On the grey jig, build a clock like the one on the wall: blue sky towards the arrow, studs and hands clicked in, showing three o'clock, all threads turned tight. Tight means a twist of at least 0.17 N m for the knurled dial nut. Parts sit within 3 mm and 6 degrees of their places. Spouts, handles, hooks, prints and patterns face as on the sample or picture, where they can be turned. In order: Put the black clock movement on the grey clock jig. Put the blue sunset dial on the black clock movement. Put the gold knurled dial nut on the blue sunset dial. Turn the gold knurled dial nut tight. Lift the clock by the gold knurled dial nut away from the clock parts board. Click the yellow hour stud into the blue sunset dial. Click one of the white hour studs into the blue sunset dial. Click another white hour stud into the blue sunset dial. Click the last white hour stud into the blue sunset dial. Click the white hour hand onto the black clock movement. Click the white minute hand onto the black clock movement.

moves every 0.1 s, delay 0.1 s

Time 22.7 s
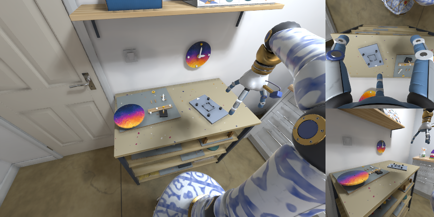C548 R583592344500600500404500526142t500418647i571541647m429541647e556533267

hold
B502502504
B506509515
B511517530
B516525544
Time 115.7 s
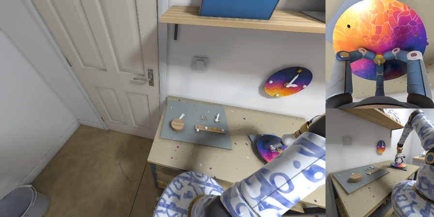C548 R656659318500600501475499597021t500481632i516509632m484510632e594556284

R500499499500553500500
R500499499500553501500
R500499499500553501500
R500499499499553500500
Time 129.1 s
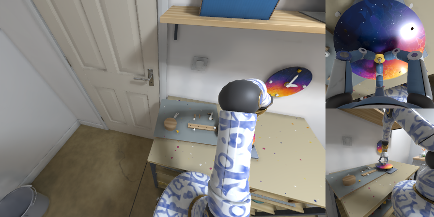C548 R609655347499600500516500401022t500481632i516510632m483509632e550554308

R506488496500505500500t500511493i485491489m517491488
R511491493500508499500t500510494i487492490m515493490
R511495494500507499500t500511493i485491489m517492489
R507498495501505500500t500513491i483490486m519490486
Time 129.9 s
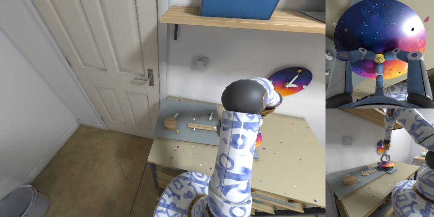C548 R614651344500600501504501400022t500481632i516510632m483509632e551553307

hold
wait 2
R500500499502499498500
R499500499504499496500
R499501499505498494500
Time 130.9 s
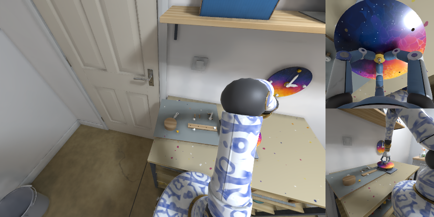C548 R614654344510599509508509401022t500481632i516510632m483509632e548549303

R497502497
R496500497
R496500497
R498502498499500502500
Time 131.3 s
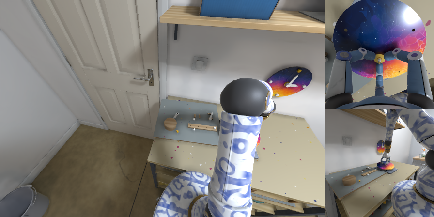C548 R613655343510599510508509401022t500481632i516510632m483509633e547549302

R499503498497500504500
R499504499496500505500
R499505499496500505500
R500505499496500506500
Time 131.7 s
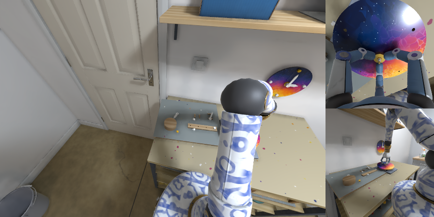C548 R613656343505600506507506400022t500480632i516509632m483509633e550551305

R500505500496499506500
R500504500497499504500
R500504500498500502500
R500504500
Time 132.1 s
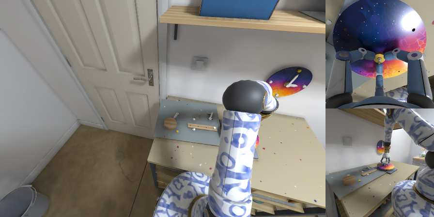C548 R614658344499600502508502400022t500480632i516510632m483509633e553555309

hold
R499501500
hold
Rm521491483
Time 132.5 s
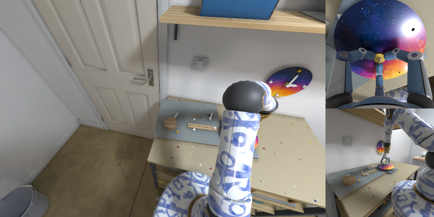C548 R614659344498600501507501400022t500480632i516509632m483509632e553555309

hold
R500500499
R504500496
R509500493
R516500489
R524500484t500516490i483491486m522493484
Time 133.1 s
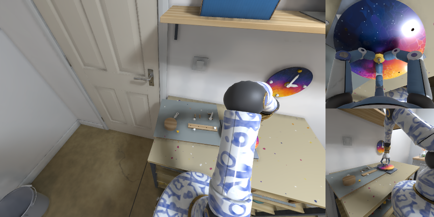C548 R615659343498600502508502400022t500479632i515508632m483507632e556555309

R529500482i483490485m520491484
R528500482
R527500483
R527500483
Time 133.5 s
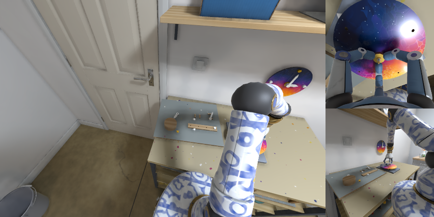C548 R625659336498600502508502400022t500479632i515509632m483507632e563557308

R527500483
R527500482
R527500482
R527500482
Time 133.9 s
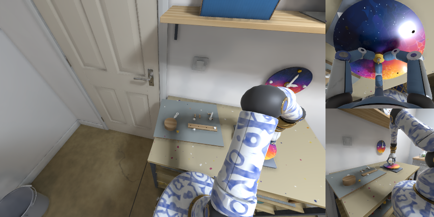C548 R636659330498600502508502400022t500479632i514509632m482507632e570558307

R527501483
R527501483
R527501483
R526501484m522492483
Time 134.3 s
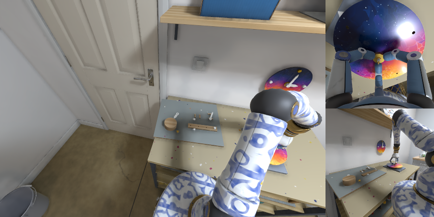C548 R646659324498600502508502400022t500479632i514509632m482507632e577561306

R522501486
R518501488
R514501490
R511501493
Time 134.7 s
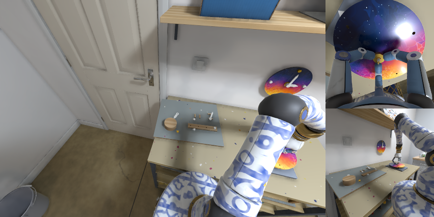C548 R653659319498600502508502400022t500479632i514509631m482507632e582563304

R507501495
R505501497499500500500i485488486m523493483
R504501497
hold
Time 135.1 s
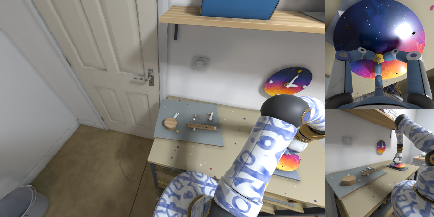C548 R654659318498600501508501400022t500480632i514509632m482507632e583563304

hold
hold
R503501498500504500500t500517489i483487484m525492481
R503501498500508500500i483486483m525492480e499505505
R503501498499509499500
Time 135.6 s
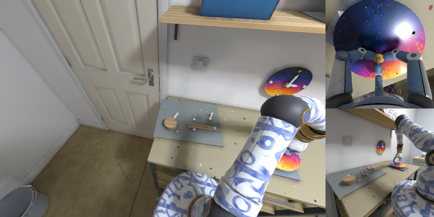C548 R655659318498600502504502400022t500479632i515509632m482507632e583564305

R503501498499509499500t500518488i481487482
R503501498500506500500
hold
hold
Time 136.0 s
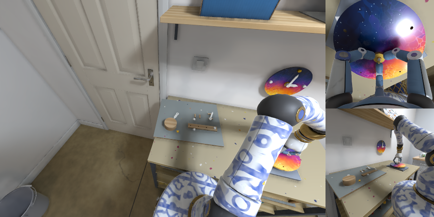C548 R655659318498600502494501400022t500480632i516508632m484508632e582564306

R502501499499504500500
R502501499499506500500
R502501498500507500500
R502501498500507500500i478488481m522488480
